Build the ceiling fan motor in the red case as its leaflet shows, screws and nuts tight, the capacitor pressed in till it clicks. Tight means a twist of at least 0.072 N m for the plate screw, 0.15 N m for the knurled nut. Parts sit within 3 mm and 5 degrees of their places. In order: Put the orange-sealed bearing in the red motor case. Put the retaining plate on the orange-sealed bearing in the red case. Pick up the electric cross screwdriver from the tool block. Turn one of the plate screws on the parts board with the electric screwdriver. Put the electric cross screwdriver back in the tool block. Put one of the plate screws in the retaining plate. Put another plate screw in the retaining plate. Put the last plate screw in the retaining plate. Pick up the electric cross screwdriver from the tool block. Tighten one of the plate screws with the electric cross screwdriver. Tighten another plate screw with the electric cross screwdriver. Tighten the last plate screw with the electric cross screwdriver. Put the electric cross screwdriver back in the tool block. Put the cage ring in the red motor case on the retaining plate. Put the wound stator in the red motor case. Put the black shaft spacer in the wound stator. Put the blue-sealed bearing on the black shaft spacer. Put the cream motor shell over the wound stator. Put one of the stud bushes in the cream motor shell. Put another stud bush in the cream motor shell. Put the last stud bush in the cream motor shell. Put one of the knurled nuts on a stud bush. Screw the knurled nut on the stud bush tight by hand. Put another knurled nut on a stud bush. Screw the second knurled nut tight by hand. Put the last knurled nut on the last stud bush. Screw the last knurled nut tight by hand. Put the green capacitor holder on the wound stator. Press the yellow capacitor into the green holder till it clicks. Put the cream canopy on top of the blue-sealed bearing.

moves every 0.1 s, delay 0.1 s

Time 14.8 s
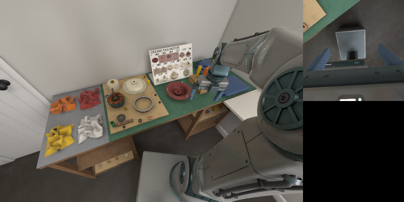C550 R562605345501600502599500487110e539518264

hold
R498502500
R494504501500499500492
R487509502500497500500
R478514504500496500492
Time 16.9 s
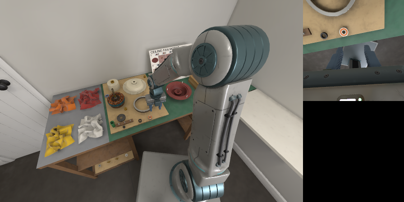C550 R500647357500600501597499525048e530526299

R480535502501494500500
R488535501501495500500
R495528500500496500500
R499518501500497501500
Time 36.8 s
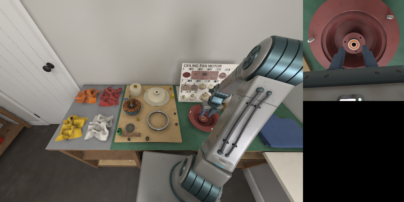C550 R588659356500600502600500496039e566533306

R473471496
R463484495500501500504
R457496495
R455501494500501500504
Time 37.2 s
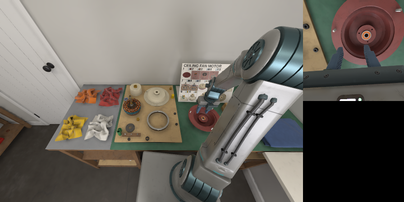C550 R575649354501600502600499495046e556526297

R454503492
R454502492500501500504
R455502493
R455502495500501501504
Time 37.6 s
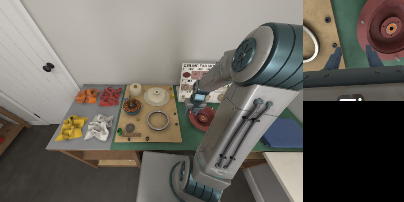C550 R556650351501600502600499493054e548524294

R454502495
R453501494500501500504
R454501494
R455501495500501501504
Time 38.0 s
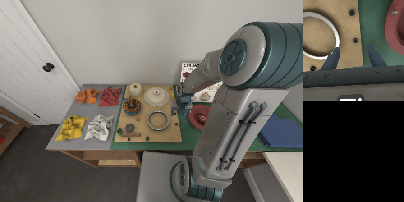C550 R536651348501600502600499492062e541523293

R456501495
R455501495499501500504
R453502494
R453503494500501500505
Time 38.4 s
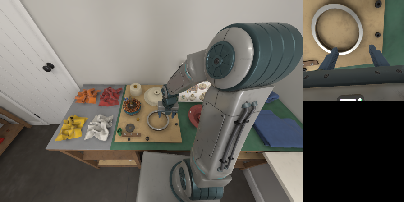C550 R517651346501600501600499491070e535523294

R454502494
R454501495
R454500495500501501500
R454499495
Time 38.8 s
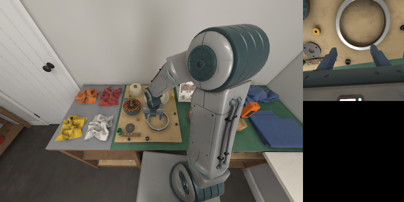C550 R497652344501600502599499490075e527525296

R454499496
R455500497
R456503495500501500500
R457506493
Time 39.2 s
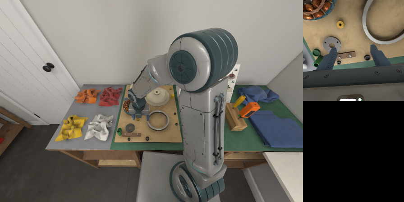C550 R478652342501600502599499489075e519527299

R461515492500501501500
R467525494500501501500
R479531497
R490532499
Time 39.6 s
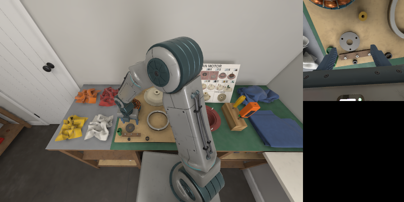C550 R462660339501600502599499487075e508532303

R496525500
R499515500500501500500
R499507499
hold
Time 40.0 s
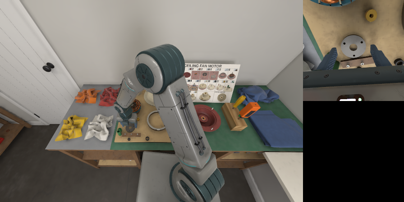C550 R461669339501600501599499486075e502538309

hold
hold
R501501500500500500497
R501503500
R501504500
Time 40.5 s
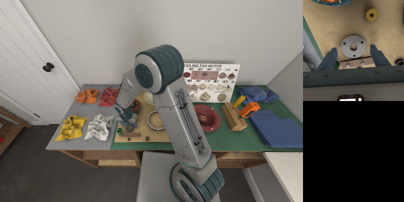C550 R460669339501600502599499486072e501539309

R500505499
R500505499
R500505500
R500505500500500500503
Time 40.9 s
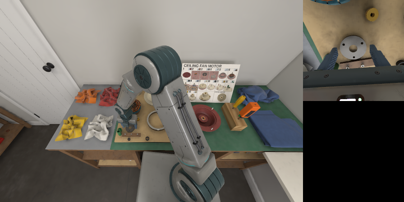C550 R461671339501600501599499486072e500540310

R501506500
R501505500
hold
R500500500500500500503
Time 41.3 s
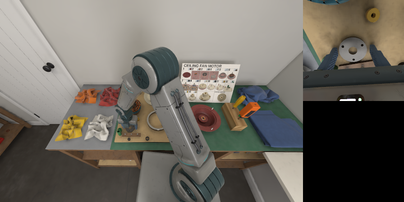C550 R461674339501600501599499486072e499541311

R500500500500500500495
hold
hold
hold
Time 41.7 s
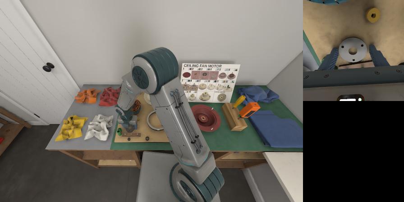C550 R461674339501600501599499486070e499541311

R500499500500500501494
hold
R500500500500500500494
hold
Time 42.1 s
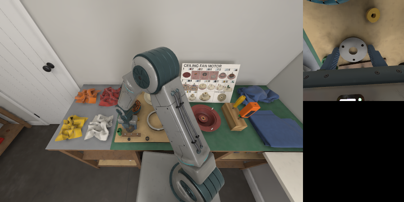C550 R461674339500600501599500486062e499541311

R500500500500500500494
hold
R500500500500500500494
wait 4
R500496500
R499489500
R499478500
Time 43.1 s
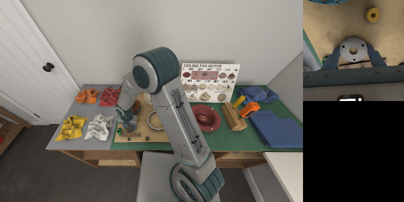C550 R461673339501600501599500486062e499541311

R501468500
R507460500
R515459500
R528470502500499500500
